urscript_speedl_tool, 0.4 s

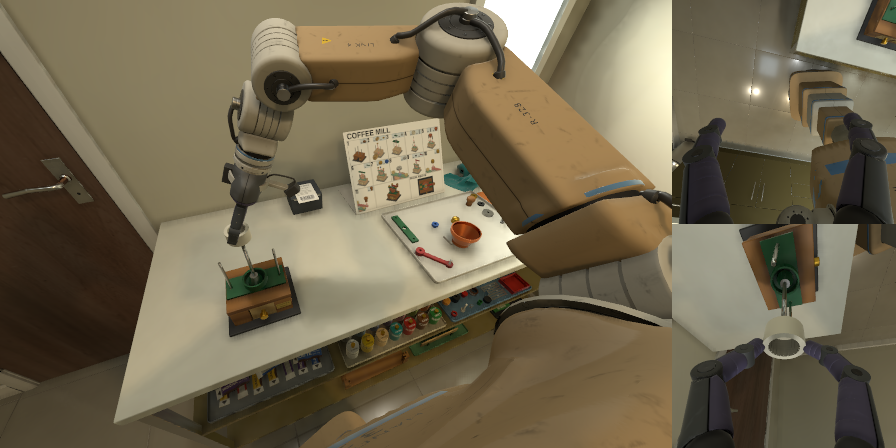R -196 326 351, -41 91 -4, 9 0 -100, 41, tips 0 -29 146, 0 29 146. L -416 155 -17, 0 100 0, 81 0 58, 126, tips 0 75 146, 0 -74 147. Base. Head -36 42. Camera 593, 0 67 74, 100 0 0

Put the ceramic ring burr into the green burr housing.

speedl(in_tool([0.012, 0.000, 0.027, 0.00, 0.00, 0.00]), a=5) # right
rq_move(202) # right
set_thumb([0.000, 0.000, 0.000]) # right
set_index([0.000, 0.000, 0.000]) # right
speedl(in_tool([0.000, 0.000, 0.000, 0.00, 0.00, 0.00]), a=5) # left
rq_move(0) # left
set_thumb([0.000, 0.000, 0.000]) # left
set_index([0.000, 0.000, 0.000]) # left
set_base([0.000, 0.000, 0.000])
set_head([0.00, 0.00])
